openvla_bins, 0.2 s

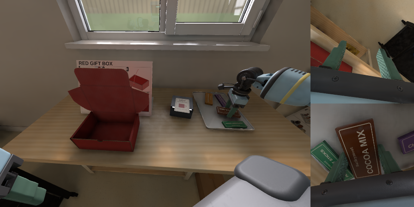R 410 43 582, 0 78 63, 29 -60 74, 57. L -237 169 167, 0 78 63, -91 27 -33, 60. Base. Head -25 39. Camera 438, 0 -78 -63

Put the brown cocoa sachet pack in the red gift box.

105 112 104 128 114 116 106 128 128 128 128 128 128 140 128 128 128 128 128
